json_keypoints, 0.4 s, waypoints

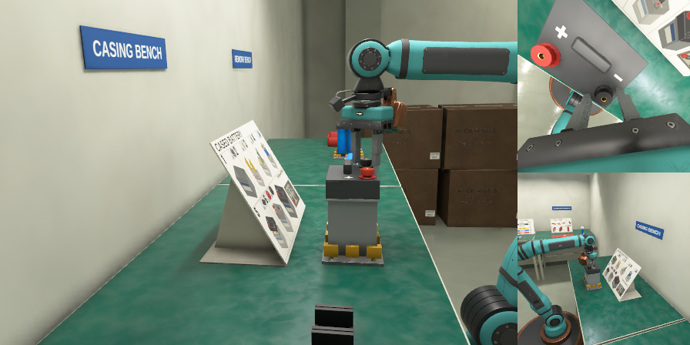R 374 45 196, 0 0 -100, 81 -58 0, 44. Camera 350 1092 403, 25 -94 -22, -97 -25 -4
{"arm": {"points": [374.3, 44.9, 316.0, 348.3, 63.3, 196.0, 400.4, 26.2, 196.1]}}

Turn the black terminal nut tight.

{"arm": {"points": [351.1, 42.2, 363.1, 332.3, 63.9, 241.3, 389.9, 22.7, 245.8]}}
